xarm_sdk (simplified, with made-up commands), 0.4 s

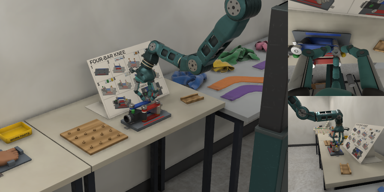R 557 -48 102, -7 -10 -99, -56 -82 12, 33, tips 0 -25 153, 21 12 153, -21 12 152. Base. Camera -677 1552 1052, 56 -71 -42, -79 -62 -1
arm.set_servo_cartesian([556.7, -48.5, 101.9, 172.9, -0.3, -34.6])
arm.set_gripper_position(189)
arm.move_thumb(0.0, -25.1, 152.6)
arm.move_index(21.3, 12.3, 152.5)
arm.move_middle(-21.3, 12.3, 152.1)
base.move(0.0, 0.0, 0.0)

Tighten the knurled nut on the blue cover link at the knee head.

arm.set_servo_cartesian([557.8, -48.8, 101.9, 173.2, -0.1, 12.5])
arm.set_gripper_position(191)
arm.move_thumb(0.0, -24.8, 152.5)
arm.move_index(21.1, 12.5, 152.5)
arm.move_middle(-21.4, 12.8, 152.1)
